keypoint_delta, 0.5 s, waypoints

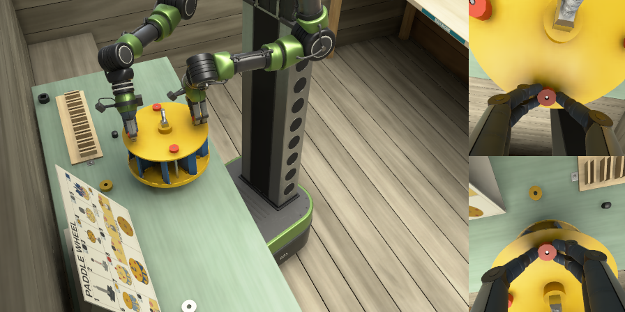R -309 1040 1123, 0 100 2, -29 -2 96, 19, tips 0 -20 145, 12 17 146, -12 16 146. L -123 1042 1193, -1 100 0, -43 0 90, 19, tips 0 21 144, 12 -15 146, -12 -16 146. Base. Camera 1230, 0 71 70, 100 1 0

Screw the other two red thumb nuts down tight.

R498498500484499510516501482t500515494i500489496m500489496 L500498500517500493483500515t500484494i500510496m500511496 B500500500
